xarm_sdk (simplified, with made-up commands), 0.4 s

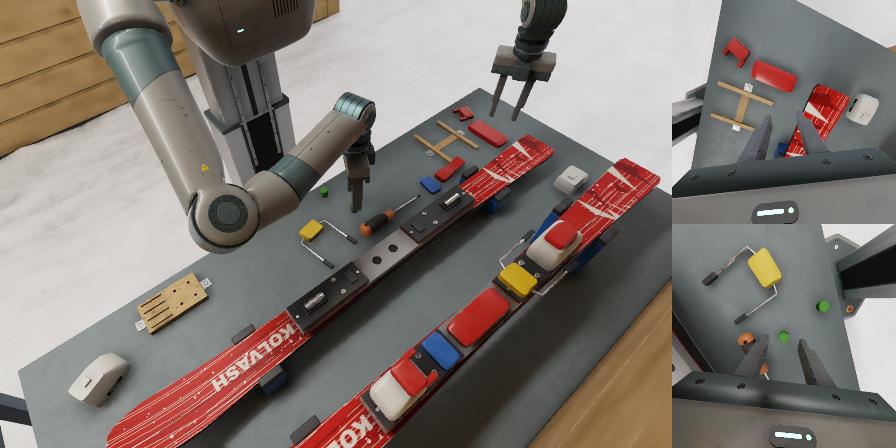R 361 33 56, 0 0 -100, -86 51 0, 54. L 451 474 144, 0 0 -100, 86 51 0, 45. Base. Camera 833 -361 801, -48 33 -81, 62 78 -4
right.set_servo_cartesian([360.6, 33.3, 56.3, 179.9, 0.0, -120.4])
right.set_gripper_position(357)
left.set_servo_cartesian([450.8, 474.4, 143.7, 179.9, 0.1, 120.6])
left.set_gripper_position(300)
base.move(0.0, 0.0, 0.0)

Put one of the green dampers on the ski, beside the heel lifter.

right.set_servo_cartesian([361.0, 33.3, 55.7, 179.9, 0.0, -120.4])
right.set_gripper_position(224)
left.set_servo_cartesian([450.8, 474.4, 143.6, 179.9, 0.1, 120.6])
